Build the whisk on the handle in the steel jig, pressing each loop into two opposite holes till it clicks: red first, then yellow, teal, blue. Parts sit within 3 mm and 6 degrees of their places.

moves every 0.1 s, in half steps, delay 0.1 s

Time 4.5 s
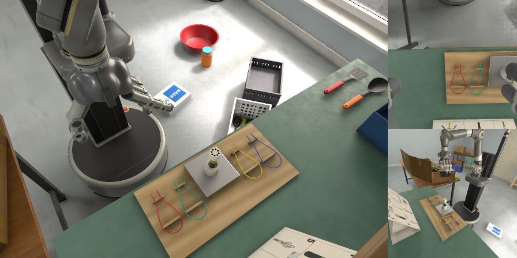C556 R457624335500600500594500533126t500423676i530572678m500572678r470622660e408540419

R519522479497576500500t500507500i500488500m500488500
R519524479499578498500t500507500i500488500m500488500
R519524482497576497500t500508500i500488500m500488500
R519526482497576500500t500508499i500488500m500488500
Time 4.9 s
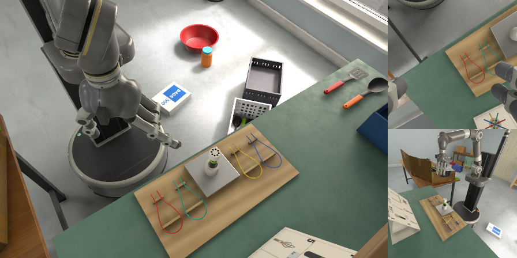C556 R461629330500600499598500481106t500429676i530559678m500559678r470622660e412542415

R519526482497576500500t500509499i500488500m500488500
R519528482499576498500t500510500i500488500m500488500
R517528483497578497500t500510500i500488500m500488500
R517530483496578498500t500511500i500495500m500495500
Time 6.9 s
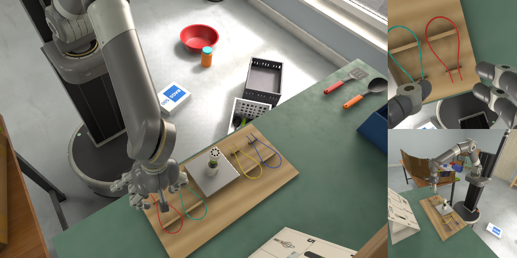C556 R477683314496600500403496477054t500460676i530538678m500538678r470621660e445567394

R500548500
R500530500r500503497
R500516500
hold
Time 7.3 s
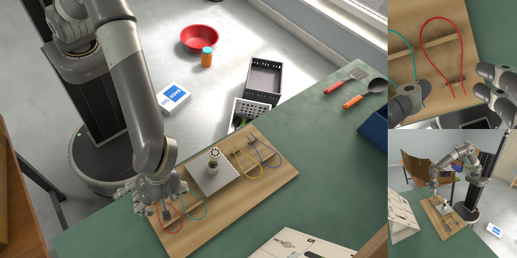C556 R477690314496600500403496476054t500460676i530538678m500538678r470625657e446570392

hold
hold
hold
R501506502
R504516502
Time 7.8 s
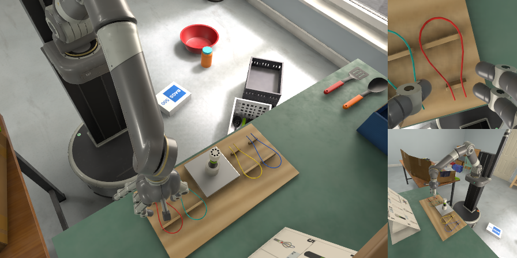C556 R477691314497600499403497476054t500460676i530538678m500538678r470625657e446570392

R504528502500498500500
R503536500
R500536500
R500528500
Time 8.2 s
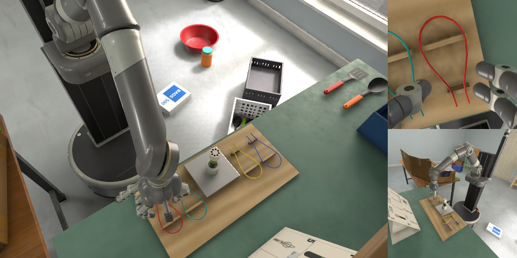C556 R478698314496600500403496475054t500460676i530538678m500538678r470625657e448574390

R498522501
R498518501
R499512498
R499508498
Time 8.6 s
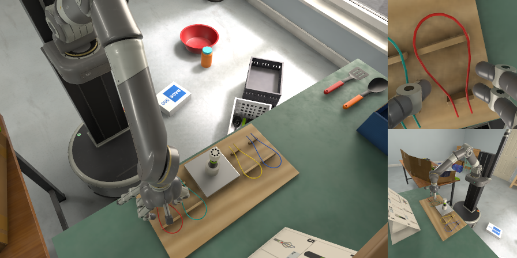C556 R478702314496600499403496475054t500460676i530538678m500538678r470625657e449575389

R500504500
hold
hold
Rt500504500i500496500m500496500
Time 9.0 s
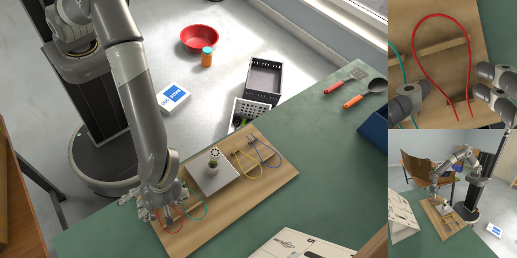C556 R478703314497600499403497475053t500461676i530537678m500537678r470625657e449576389

hold
Rt500504500i500496500m500496500
Rt500504500i500496500m500496500
Rt500504500i500496500m500496500
Rt500504500i500496500m500496500
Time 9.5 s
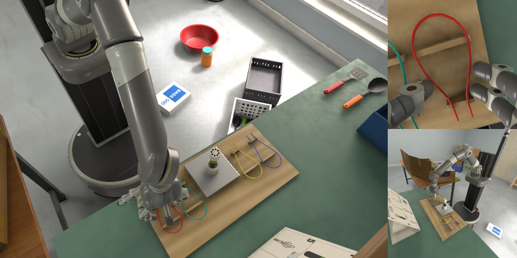C556 R478703314497600499403497475043t500465676i530532678m500532678r470625657e449576389

Rt500504500i500496500m500496500
Rt500501500i500501500m500501500
Rt500503500i500498500m500498500r500498502
Rt500506498i500496499m500496499r500493506
Rt500507498i500494499m500494499
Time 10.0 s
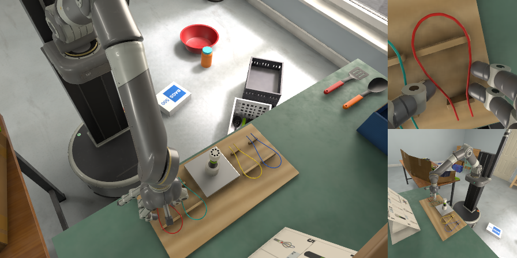C556 R478703314497600499403497475040t500467676i530531678m500531678r470623659e449576389

Rr500492506
R500496500t500507499i500494499m500494499r500492506
R500486500499500498500r500492506
R501470504495500497500r500492505
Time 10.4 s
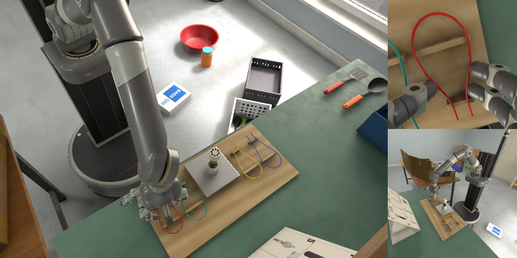C556 R478701314497600498403497475038t500468676i530530678m500530678r470612667e449575389

R504452507491500495500t500507498r500492505
R510436512485500489500r500492505
R518426516476500481500r500492505
R525426521468500474500r500492505
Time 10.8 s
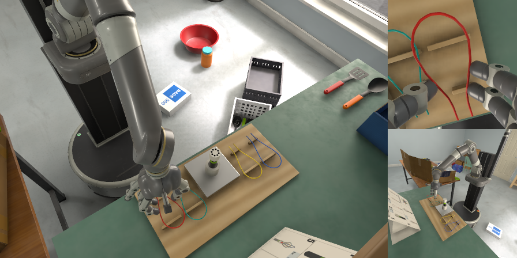C556 R481686317509598483403505475038t500468676i530530678m500530678r470602673e443562399

R528436524465500474500
R529448525465500474500
R531454524465500474500
R531458524467502476500i500494498r500501499
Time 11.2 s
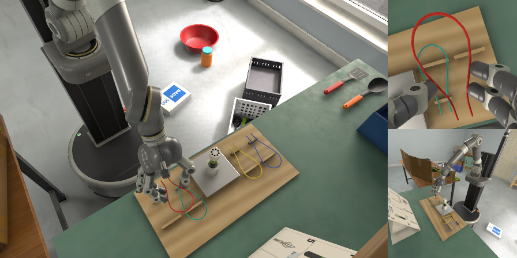C556 R488676321526589461405515473038t500468675i530530678m500530678r470598676e433549413

R532462526465502477500
R530466527466500479500
R529468528466500479500i500494499r500498500
R530470527466502479500e498492523
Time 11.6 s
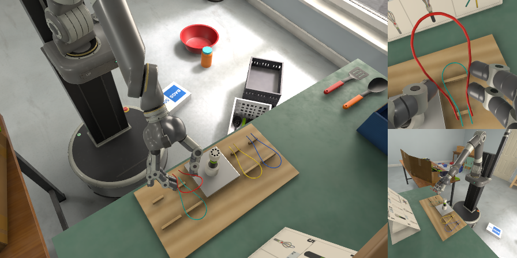C556 R495666327540568438409525468038t500468675i530530678m500530678r470597675e428545420

R532472528468502480500r500496501e512498521
R531474531469500479500e519502513
R530476530469500479500
R531478531469500482500
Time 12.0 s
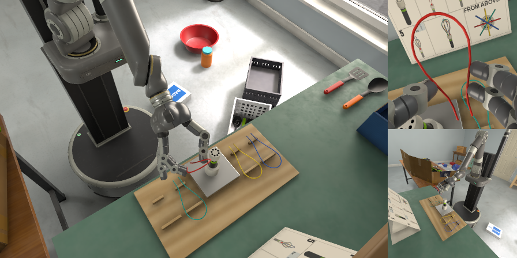C556 R502660334548545425413530462038t500468675i530530678m500530678r470594676e431545423

R533480533469500482500
R531484534471500480500
R533488533471500480500
R533494533472500482500
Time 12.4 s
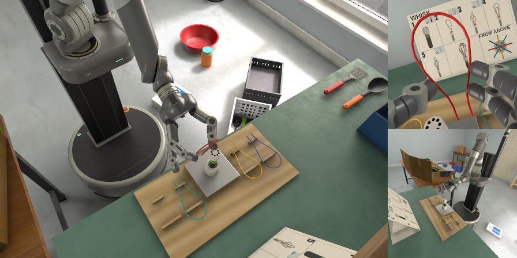C556 R508656340553523418417533456038t500468675i530530678m500530678r470594676e441550423

R533500530476500484500
R529506525481500487500
R525512521484500490500
R521514516488500492500
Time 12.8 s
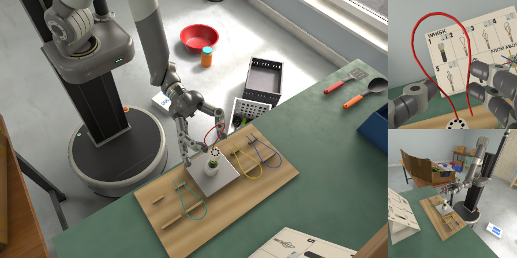C556 R515657347554505416420534450038t500468675i530530678m500530678r470594676e454558423

R516510510493502495500
R509506505497502497500
hold
R502502499499500498500
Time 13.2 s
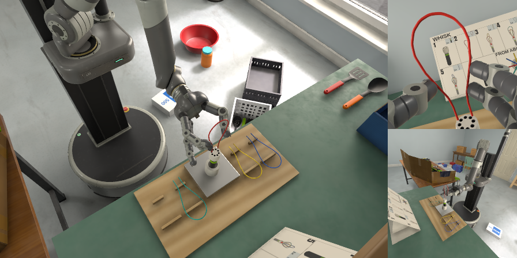C556 R517658348553502416420534450038t500468675i530530678m500530678r470594676e458561423

hold
R500500500
hold
hold
R502504499500502500500
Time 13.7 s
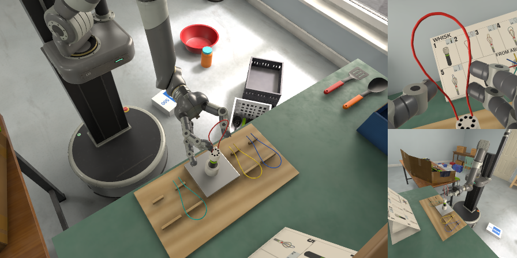C556 R517658348553501415420534450038t500468675i530530678m500530678r470594676e458562423

R502508499501504502500
R502508499
R500508500
R500508500
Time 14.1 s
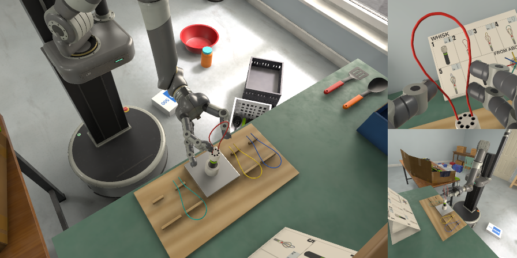C556 R517660348552502415419534452038t500468675i530530678m500530678r470594676e460563423

R500506500
R500506500
R500508500
R500510500
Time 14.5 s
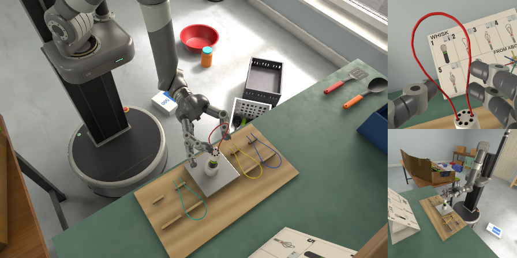C556 R517661348552502415419534452038t500468675i530530678m500530678r470594676e461564422

R500510500
R500510500
R500508500
R500506500
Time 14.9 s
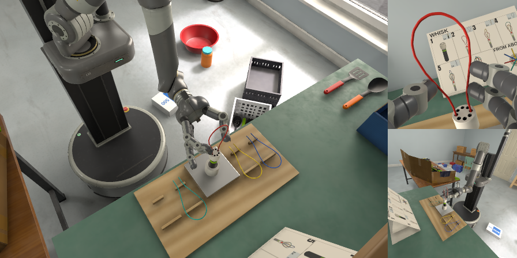C556 R517663348552502415419534452038t500468675i530530678m500530678r470594676e462566422

R500504500
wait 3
Rt500503499i500497499m500497499
Rt500499500i500499500m500499500
Rt500499500i500502500m500502500
Rt500498500i500503500m500503500
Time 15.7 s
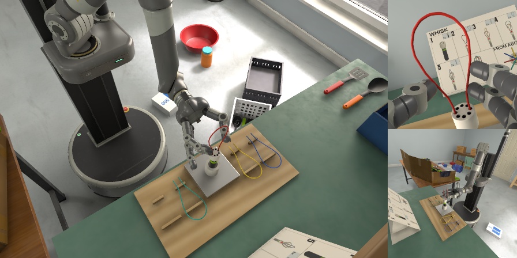C556 R517664348552502415419534452041t500467676i530531678m500530678r470594676e463566422

Rt500497500i500504500m500504500
Rt500496500i500504500m500504500r500502499
Rr500510495
Rr500520489
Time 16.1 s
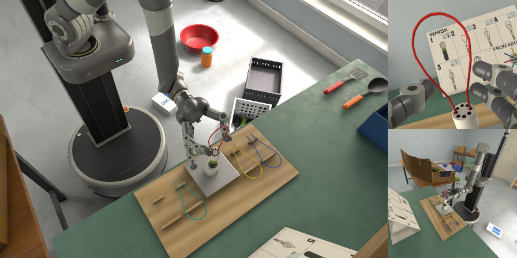C556 R517664348552502415419534452049t500463676i530535678m500535678r470600673e463566422

Rm500501500
Rt500499500r500518488
R497500503r500511492
R492498509r500509493
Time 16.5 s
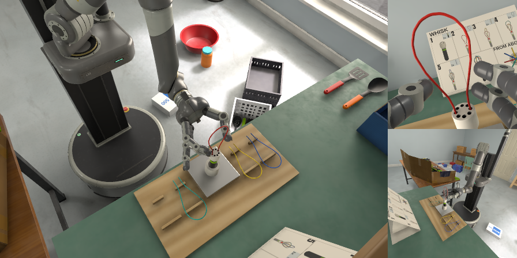C556 R517664348552502415419534452050t500462676i530536678m500536678r470619661e463566422

R489488517r500505496
R482474525
R481456527
R480434522r500501499
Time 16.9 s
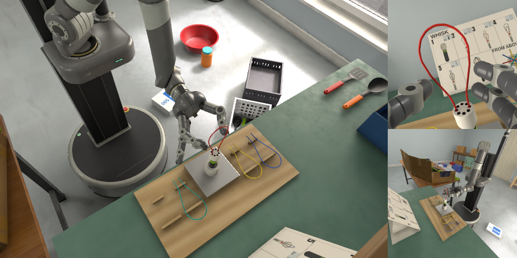C556 R514658353552502415419534452050t500462676i530536678m500536678r470624657e458561425

R481418508
R481410490
R485420466
R490442448
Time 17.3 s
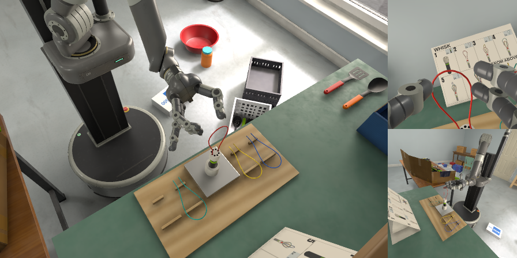C556 R509638349552502415419534452050t500462676i530536678m500536678r470625657e440547429

R495470441
R500500450
R503516466
R502522483
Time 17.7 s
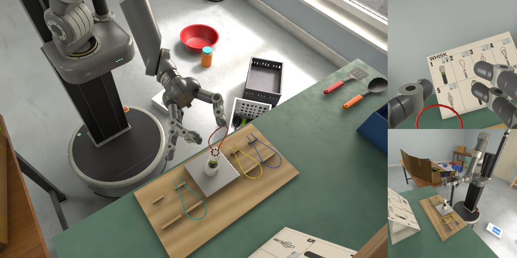C556 R509638340552502415419534452050t500462676i530536678m500536678r470625657e439548426

R501518494
R500516500
R500514500
R500516500
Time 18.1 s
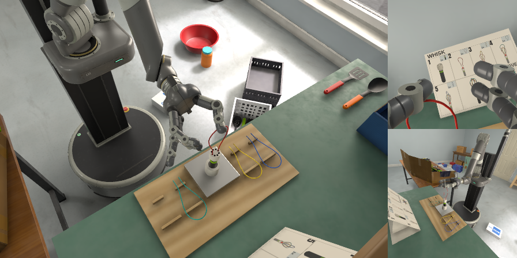C556 R509641340552501415420534452052t500461676i530536678m500536678r470625657e442550424

R498518501
R498520501
R498520501t500504500
hold
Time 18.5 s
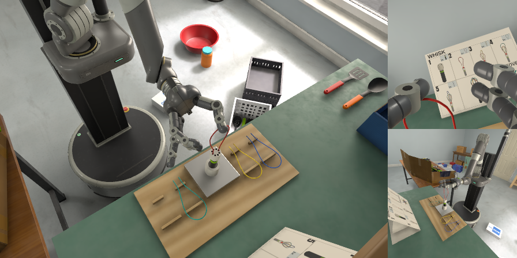C556 R510642340552501415420536452056t500457676i530536678m500536678r470625657e443551423

R499518498t500507499
Rt500509499
Rt500510499
Rt500510499
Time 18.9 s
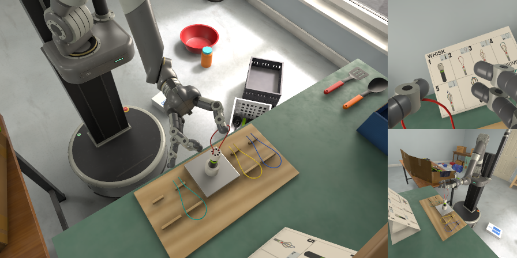C556 R509642339552501415420537452054t500458676i530536678m500536678r470625657e443551423

Rt500510499
R498518501t500509498
R498520501t500509498
R498524501
hold
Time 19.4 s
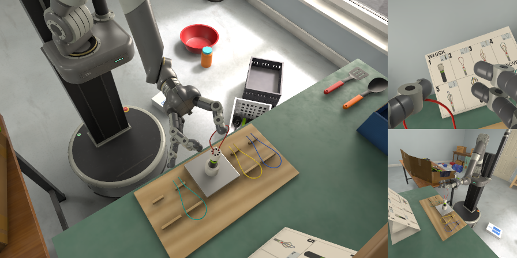C556 R509642340552501415421537452051t500461676i530536678m500536678r470625657e444551423

R498526501
Rt500509498
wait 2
R498526501
R498528501
R497530500
R497532500t500510498
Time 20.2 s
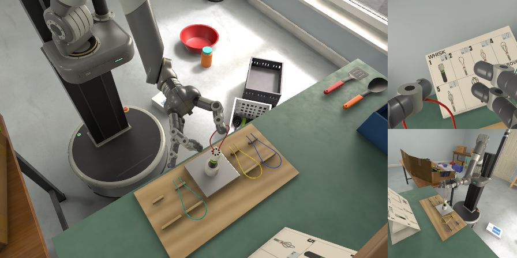C556 R510642340552500415421538452052t500460676i530536678m500536678r470625657e444551423

hold
R498532501496502511500
Rt500511498
Rt500512498
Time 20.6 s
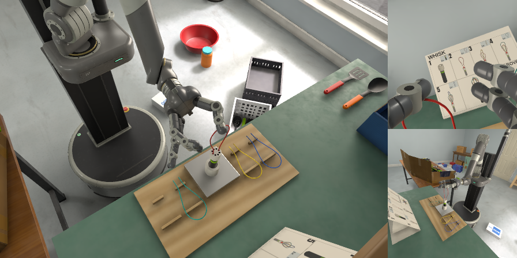C556 R510643340552500414421538452052t500460676i530536678m500536678r470625657e445552423

R498530501
R498518501
R497506500t500513498
R497494500
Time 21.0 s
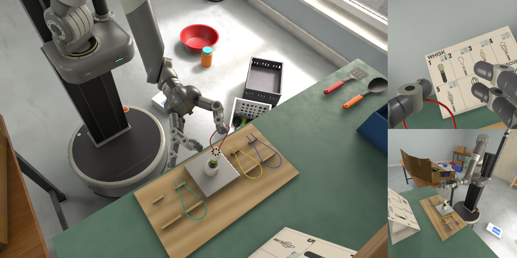C556 R509642340552501414420537452047t500466675i530536678m500536678r470625657e443551423

R497488503t500509498
R495486509t500505499
R490486516t500500499
R489490517t500493501
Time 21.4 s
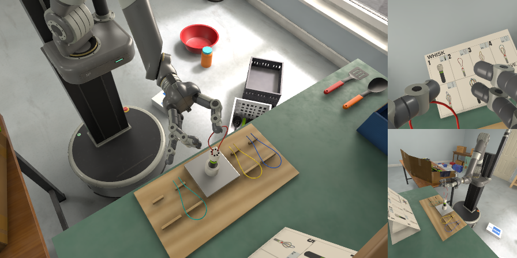C556 R508639341552502414419534452041t500472674i530536678m500536678r470625657e439548426

R492496515t500491502
R496498508t500492502
Rt500495501
hold
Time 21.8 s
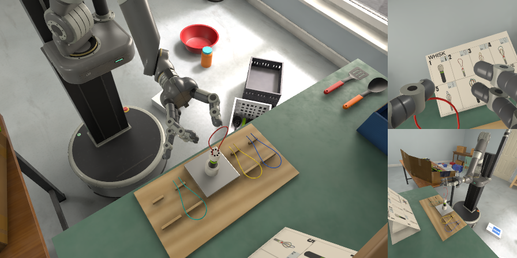C556 R507638344552502414419534452050t500463676i530536678m500536678r470625657e438547427

Rt500498500
Rt500500501i500499500m500499500
R500492500500498500500t500501500
R504480502501496502500t500501500
R513468503504492505500
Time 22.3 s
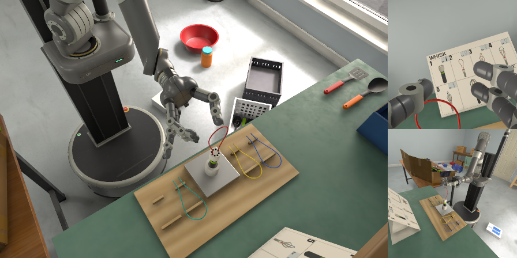C556 R507636344553502415420533451049t500463676i530535678m500535678r470625657e436546428

R525462505505488509500
R545462504507480515500
R564466501508472519500
R572474499509470524500
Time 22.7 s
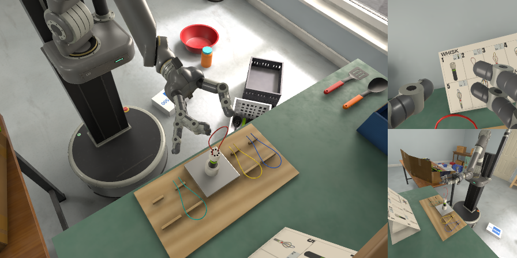C556 R518628345564511424424528441049t500463676i530535678m500535678r470625657e425541431

R577480501510470528500
R578488505512472529500
R578496505513474528500
R576506507517478527500
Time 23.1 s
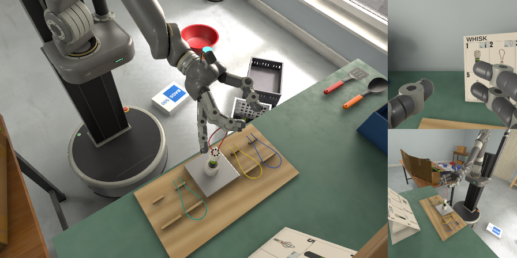C556 R535626346573531440433519428049t500463676i530535678m500535678r470625657e423540431

R574516511520484527500
R570526515524488529500
R567534517527492529500
R557542518529496528500
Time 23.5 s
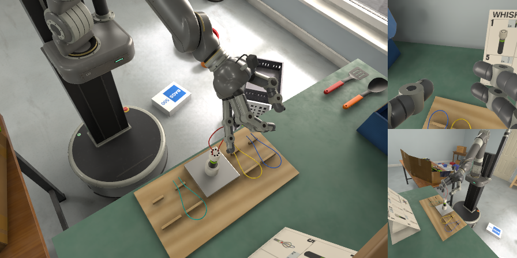C556 R551632348569556454436518425049t500463676i530535678m500535678r470625657e431544427

R552552524533500527500
R541562523537508529500e564540477
R528568524537512529500
R512572521536516530500
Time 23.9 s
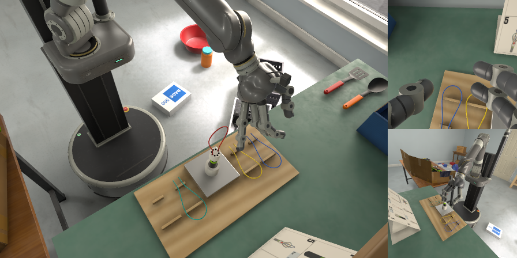C556 R560646354552580470428522434048t500463676i530535678m500535678r470625657e446552423

R500574521534520531500
R492580522531524531500
R483584517528526531500
R473588515527526532500
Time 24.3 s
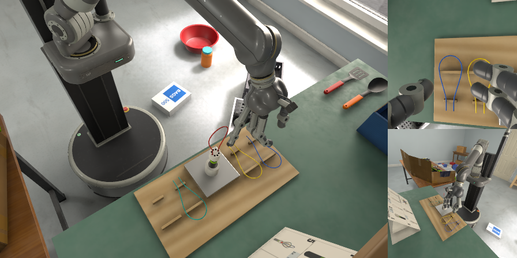C556 R557664359527595484413517454048t500463676i530535678m500535678r470625657e460565420

R465590511523524533500
R464586507517520530500
R467576507513516525500
R470560502510510518500
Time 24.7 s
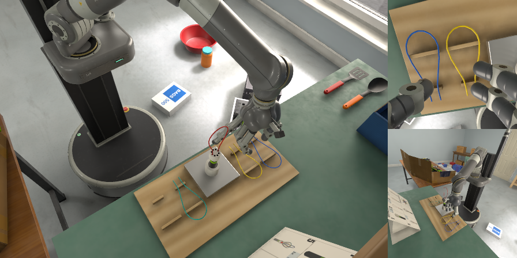C556 R548684361502600497404501471048t500463676i530535678m500535678r470625657e470578416

R479544500506504510500
R484530500504502507500
R490520501
R494510499500500503500
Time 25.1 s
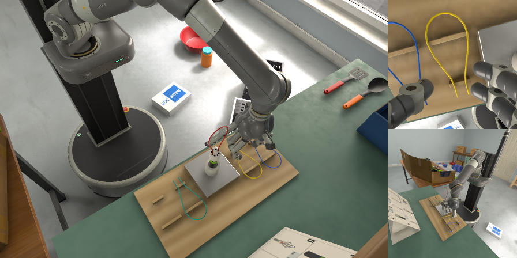C556 R545690361497600499404497472048t500463676i530535678m500535678r470625657e473583414

hold
hold
R500500500
R500502500
R502508499
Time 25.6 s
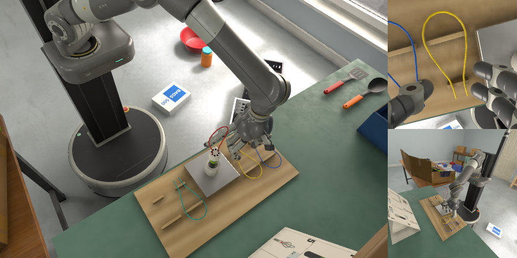C556 R545691361496600499404496472048t500463676i530535678m500535678r470625657e473583414

R502516499
R499528498500502500500
R499536498
R499536498
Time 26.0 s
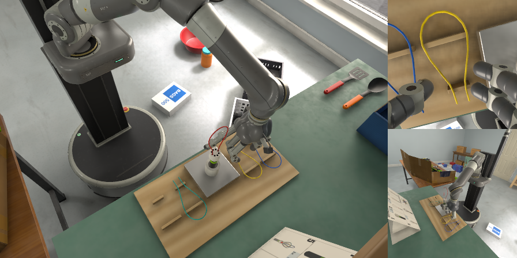C556 R545697361496600499404496473048t500463676i530535678m500535678r470625657e474586413

R499528498
R497522500
R500518500
R500514500
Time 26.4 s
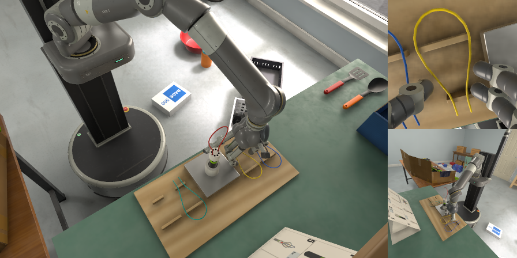C556 R545702361496600499404496473048t500463676i530535678m500535678r470625657e476589412

R500508500
hold
hold
Rt500504500i500496500m500496500
Rt500505500i500495500m500495500
